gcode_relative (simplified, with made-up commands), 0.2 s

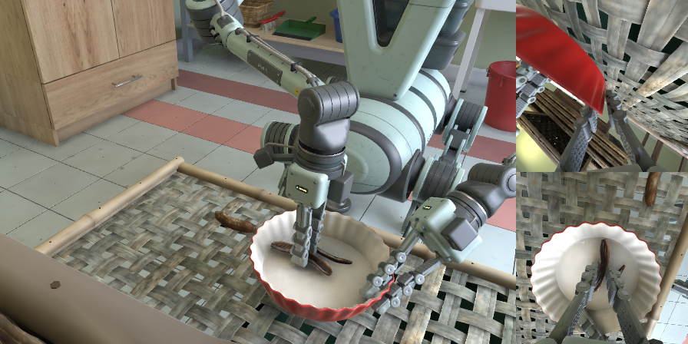R 565 50 439, 0 -5 -100, -100 7 0, 17. L 583 174 424, 76 -41 -51, -8 72 -69, 15. Camera 1060 247 896, -74 -43 -52, -51 86 2

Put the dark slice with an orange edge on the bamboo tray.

T1 G91 G1 X0.1 Y-0.4 Z11.8 A0.0 B0.0 C0.0 S16.2
T2 G91 G1 X0.0 Y0.0 Z0.0 A0.0 B0.0 C0.0 S0.0
